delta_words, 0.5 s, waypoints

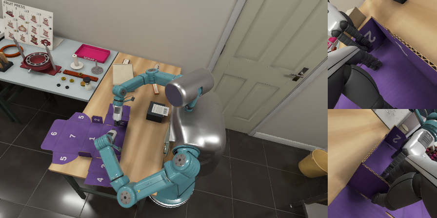R -129 1029 667, 0 100 -1, -8 0 -100, 0, tips 15 37 125, 21 51 126, 4 53 125. L -147 1055 542, -2 100 3, -8 3 -100, 96, tips 16 12 122, 21 -106 124, 4 -109 125. Base. Camera 1070, 13 77 62, 99 -16 0

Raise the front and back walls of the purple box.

R left 19 up 10 away 5 ccw 1 tipleft 1 open 24t500487500i500516500m500515500 L right 5 down 17 near 3 tipnear 1 cw 1 tipright 1 close 6t502495501i500500500m504514503 B500500500
